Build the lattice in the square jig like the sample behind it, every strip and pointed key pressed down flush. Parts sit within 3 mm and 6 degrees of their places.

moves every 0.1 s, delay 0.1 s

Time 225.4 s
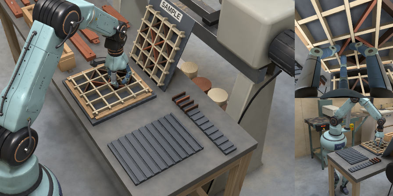C545 R471759533499600498521502598032t500481646i524513649m477512649e440644473

R530493479500490500500i492496497m508497497
R536498477500487500500i492495497m508496497
R541500476500486500500i495497498m506497498
R543500476500486500500
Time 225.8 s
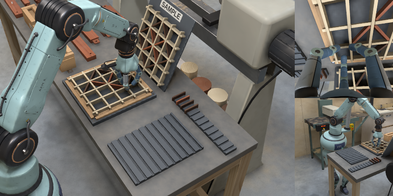C545 R483756525499600498507502600025t500481647i519511647m481511647e444642468

R544500477500486500500
R545500479500486499500
R546500481500486499500
R546500482500485499500
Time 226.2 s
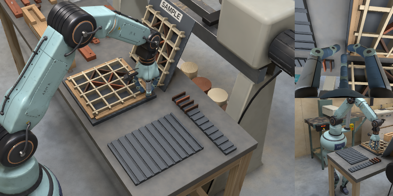C545 R503756515499600499485501599021t500481647i516509647m484509647e452645465

R546500484501485500500
R546501487501486500500
R547502489500486499500
R543504491500487499500
